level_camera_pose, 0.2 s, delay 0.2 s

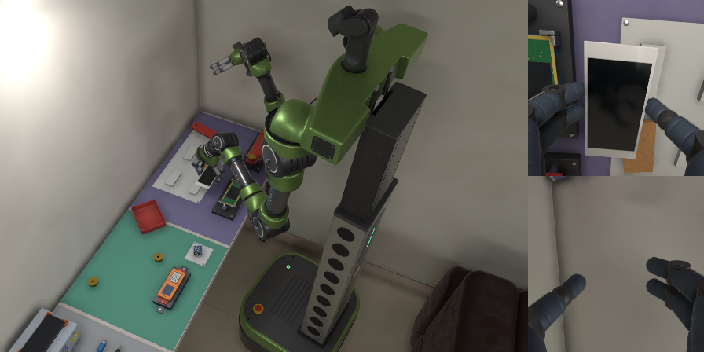R -80 1218 1576, -69 67 27, -49 -16 -85, 58, tips 0 -38 146, 12 37 147, -12 37 147. L -112 1553 1311, 0 100 0, -92 0 40, 55, tips 0 36 145, 12 -36 146, -12 -36 146. Base. Camera 2445, 5 76 65, 100 -7 0
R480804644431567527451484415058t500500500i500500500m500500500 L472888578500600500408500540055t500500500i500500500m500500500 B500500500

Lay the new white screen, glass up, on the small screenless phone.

L496892568500600500408500538040t500491499i500508499m500508499
